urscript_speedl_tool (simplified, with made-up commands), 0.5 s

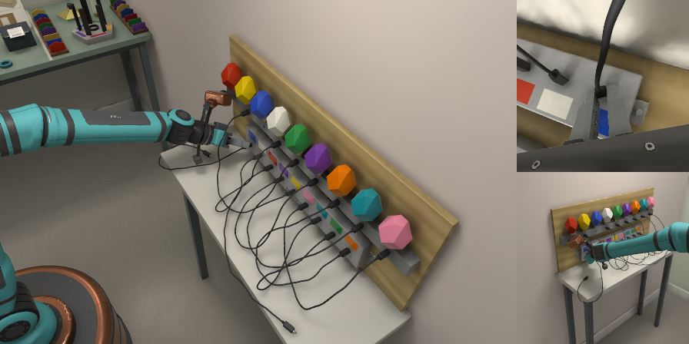R -42 861 940, 85 49 20, -46 50 73, 11. Camera 1761, 0 72 69, 100 0 0

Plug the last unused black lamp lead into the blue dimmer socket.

speedl(in_tool([-0.005, -0.002, 0.010, -0.01, -0.01, 0.00]), a=5)
rq_move(254)
